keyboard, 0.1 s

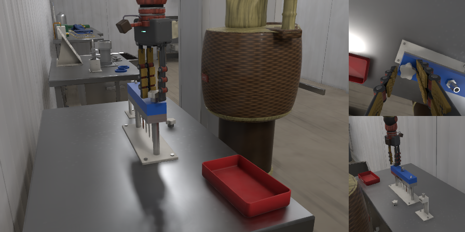R -53 204 801, 0 100 0, -66 0 75, 42. Camera 389, -1 32 95, 100 2 0

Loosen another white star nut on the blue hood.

> e2
